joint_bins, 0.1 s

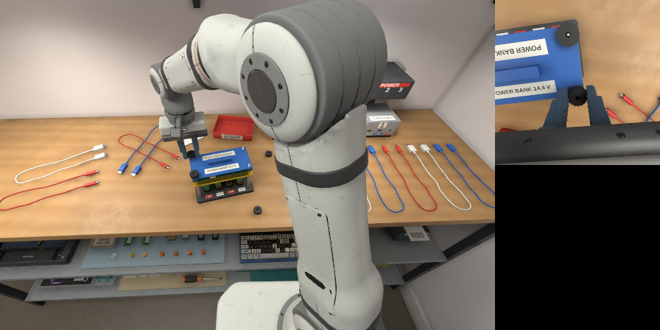R joints -37 18 100 0 61 -155, 463 304 123, 0 0 -100, -20 98 0, 23. Torso joints 372. Base. Camera 3 149 582, 67 -1 -74, -1 -100 0

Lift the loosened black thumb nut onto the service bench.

128 128 128 128 128 128 42 128 128 128 128
